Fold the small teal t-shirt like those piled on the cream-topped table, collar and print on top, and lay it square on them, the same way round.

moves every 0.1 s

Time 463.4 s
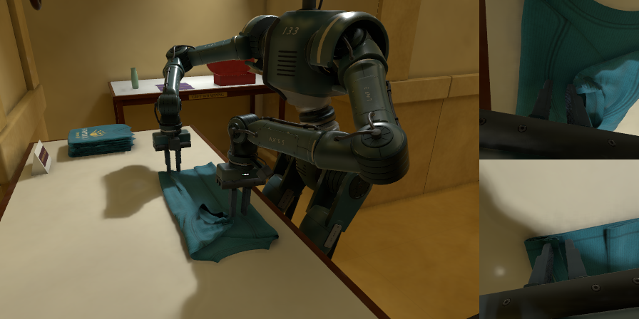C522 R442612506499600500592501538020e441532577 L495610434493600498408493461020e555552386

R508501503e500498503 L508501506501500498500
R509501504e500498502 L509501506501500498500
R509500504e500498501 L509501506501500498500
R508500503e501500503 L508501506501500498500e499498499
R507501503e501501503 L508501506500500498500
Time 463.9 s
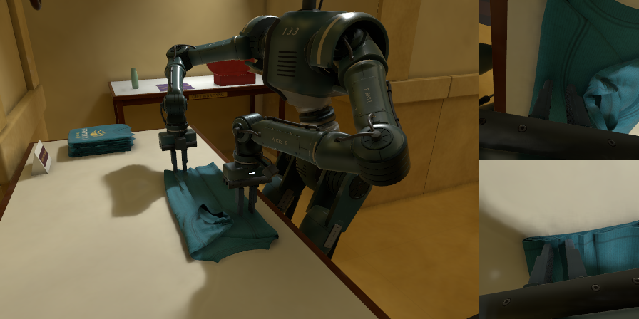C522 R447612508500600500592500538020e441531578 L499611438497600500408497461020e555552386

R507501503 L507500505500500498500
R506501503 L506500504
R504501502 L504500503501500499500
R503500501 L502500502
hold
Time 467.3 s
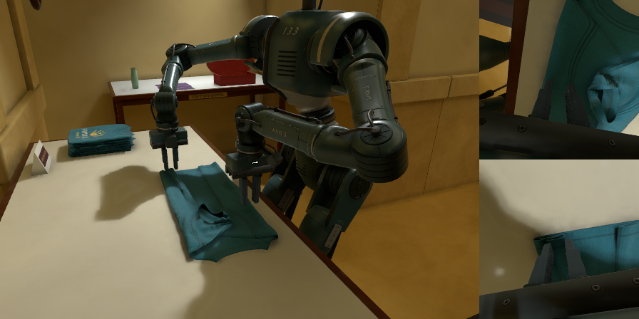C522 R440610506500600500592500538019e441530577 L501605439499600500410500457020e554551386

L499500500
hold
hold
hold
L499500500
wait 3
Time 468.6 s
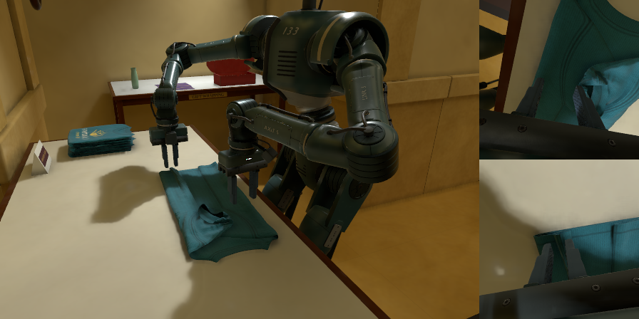C522 R440607506500600500592500538019e440529578 L496602439500600500415500447050e550551387

R499492500 L482497498500491500535
R500492500 L482498498500491500500
R499492500 L483500498500491500500
R499492500 L484502498500492500500
R499492500 L485505499500492501500
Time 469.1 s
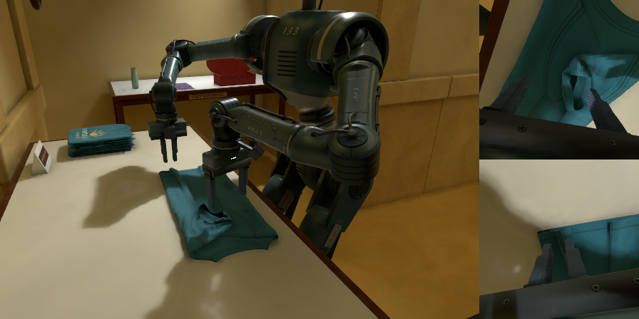C522 R439602506500600500592500538019e440527578 L487602437500600501425501434085e544553389

R498493500 L487507499500492501500
R499494500 L489507499500493500500
R499495500 L490507499500495500500
R499496500 L492506499500496500500
R499497500e499494499 L495505499500497500500
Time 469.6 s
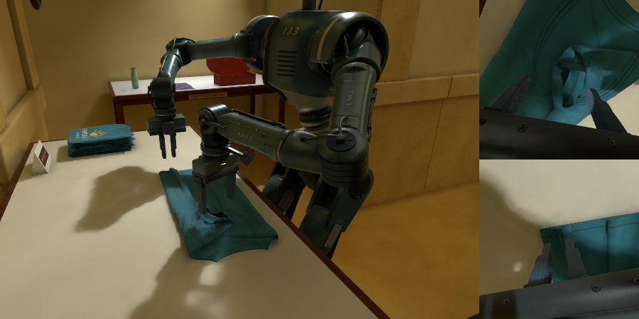C522 R439599506500600500592500538019e440525579 L481606437500600501434500425085e540555391

Re499494498 L497503499500498500500
R500499500
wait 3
L500500500
hold
R499501499 L500501500
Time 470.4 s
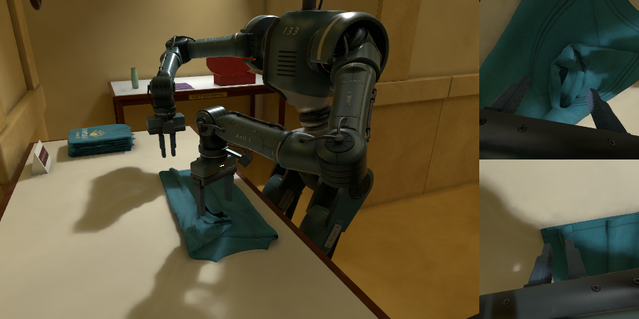C522 R438598506500600500592500538019e440524579 L480606437500600500435500424085e540556391

R498502497
R496504494 L500503500
R494505492 L499504500
R493507491 L499505500
R493508491 L500505500
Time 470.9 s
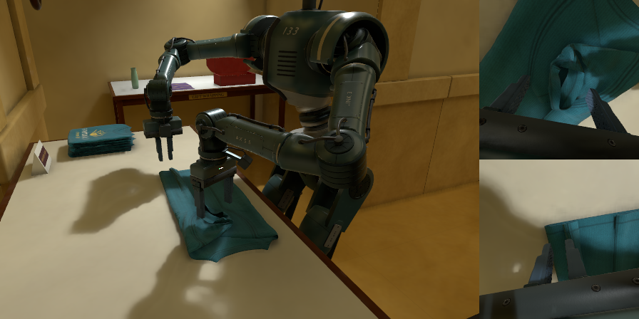C522 R436601503500600500592500538019e439525575 L480608437500600500435500424085e540556392

R495509492 L500506500
R497510493 L500506500
R498512494 L500505500
R498513494 L500505499
R499512495 L499505499
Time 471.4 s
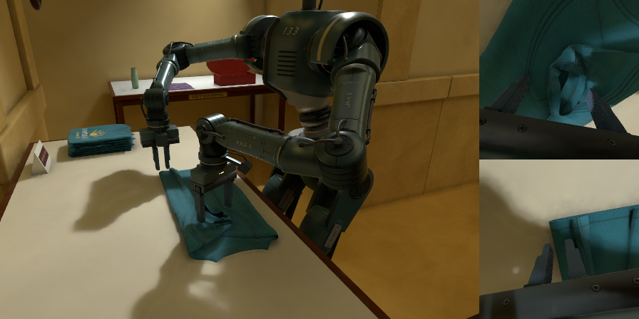C522 R434606499500600500592500538019e439529570 L480611436500600501435500424085e541557392

R500511496 L499504500
R500508498 L500503500
R500505499
hold
R500501500
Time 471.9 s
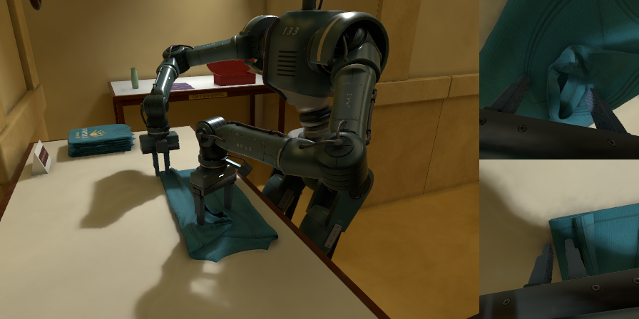C522 R434611498500600500592500538019e439531568 L480613436500600500435500424085e541558392

hold
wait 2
R501500501 L500500500500500500497
R503500501
R505500502 L500500500500500500497
R506501503
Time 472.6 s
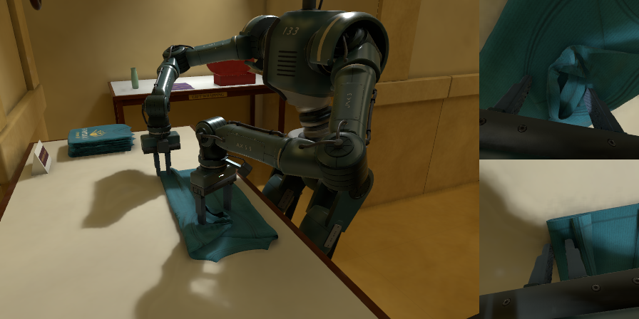C522 R435611498500600500592500538019e439531569 L480612436500600500435500424079e541558392

R509501504 L500500500500500500497
R511501504
R512500504 L500500500500500500497
R512500504
R513501505 L500500500500500500497
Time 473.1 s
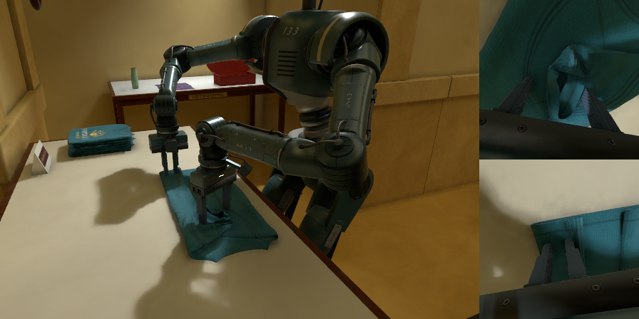C522 R441611500500600500592500538019e440532571 L480612436500600500435500424073e541558392

R513501506
R512500505 L500500501500500500497
R512500504
R513501505 L501500501500500500497
R513501505
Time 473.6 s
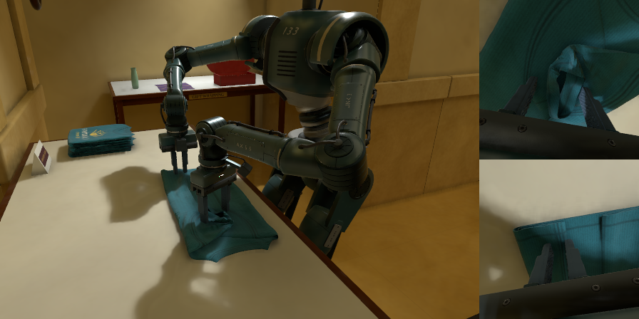C522 R448611503500600500592500538019e440532574 L480612437500600501435500424064e541558393

R512500505e500498502 L501499500500500500497
R511500505
R509500503 L500499501500500500497
R507501503
R505501502 L500500501500500500497
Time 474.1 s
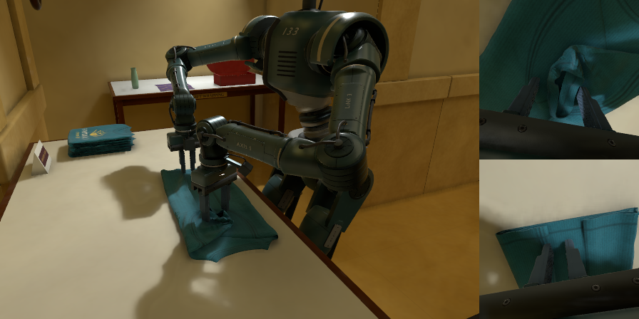C522 R454612506500600500592500538019e441532575 L480612437500600501435500424058e541558392

R504500501
L500500500500500500497
hold
L500500500500500500497
hold
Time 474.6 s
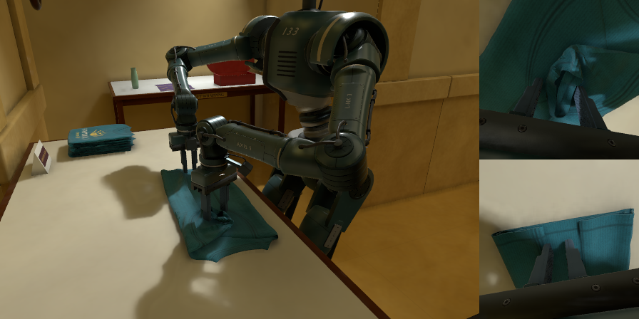C522 R455612506500600500592500538019e441532576 L480612437500600500435500424049e541558392

L500500500500500500497
hold
L500500500500500500497
hold
L500500500500500500497
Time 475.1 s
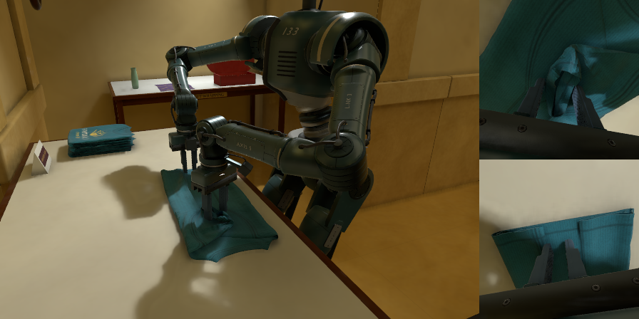C522 R455612506500600500592500538019e441532576 L480612437500600500435500424043e541558392

hold
L500500500500500500497
hold
L500500500500500500497
hold
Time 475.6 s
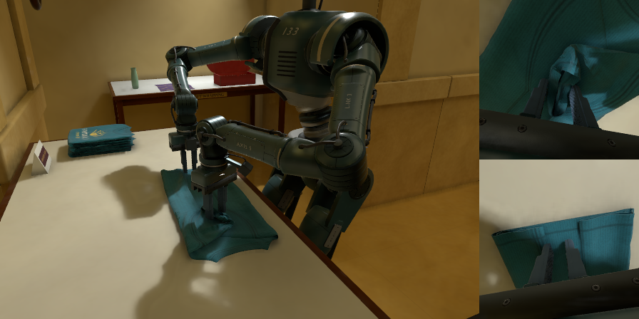C522 R455612506500600500592500538019e441532576 L480612437500600500435500424034e541558392

L500500500500500500497
hold
L500500500500500500497
hold
L500500500500500500506
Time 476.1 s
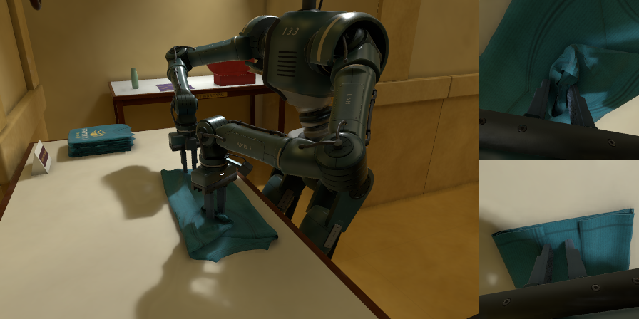C522 R455612506500600500592500538019e441532576 L480612437500600500435500424028e541558392

L501500500
L502500501
L503500503
L504500504
L506500506
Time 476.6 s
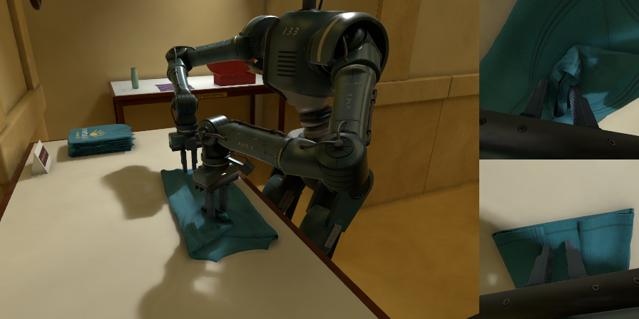C522 R455612506500600500592500538019e441532576 L481612438500600500435500424034e541558393

L507500507
L508500507
L508500507
L508501507
L508501507
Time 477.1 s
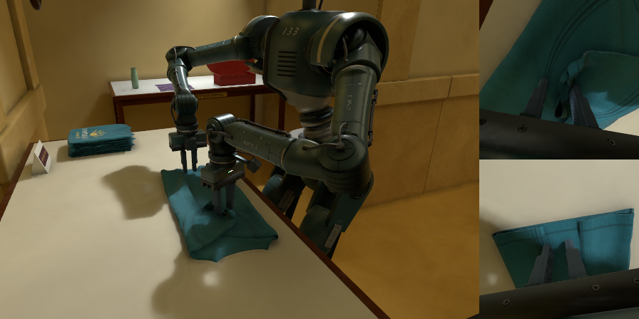C522 R455612506500600500592500538019e441532576 L486612442500600500435500424034e542559393

L508500507
L508500507
L508500507
L508500507
L507500506
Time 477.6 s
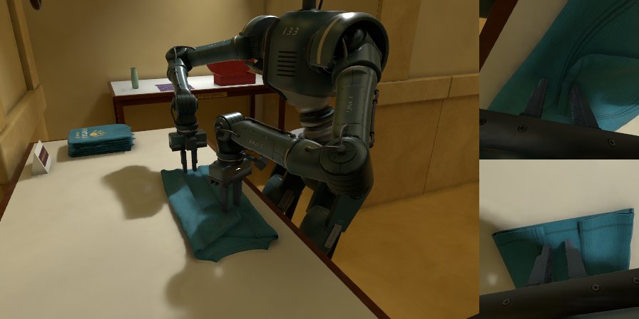C522 R454612506500600500592500538019e441532576 L490612446500600500435500424034e543560393

L506500505
L505500504
hold
L501501501
hold
